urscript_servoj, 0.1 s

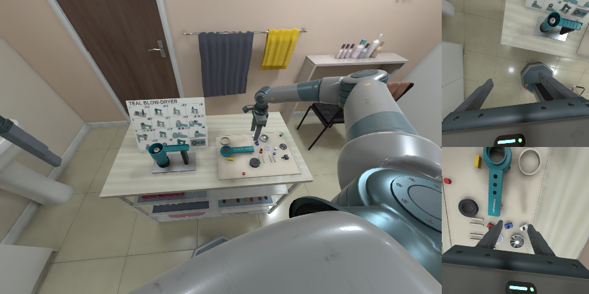R joints 83 58 -110 86 -92 64 -41, 602 -465 920, -1 0 -100, 94 -34 -1, 70. L joints -26 130 33 123 121 -72 49, 463 328 1275, 0 0 -100, 0 -100 0, 128. Torso joints 858. Base. Head -24 52. Camera 124 -31 1576, 56 -25 -79, -40 -91 0
servoj([1.4513, 1.0058, -1.9281, 1.4995, -1.6010, 1.1110, -0.7162]) # right
rq_move(116) # right
servoj([-0.4518, 2.2769, 0.5776, 2.1472, 2.1165, -1.2513, 0.8478]) # left
rq_move(0) # left
set_torso([0.858])
set_base([0.000, 0.000, 0.0000])
set_head([-0.4161, 0.9053])

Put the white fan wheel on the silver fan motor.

servoj([1.4086, 1.0546, -1.9164, 1.4001, -1.5689, 1.0795, -0.8674]) # right
set_base([0.000, 0.000, -0.0001])
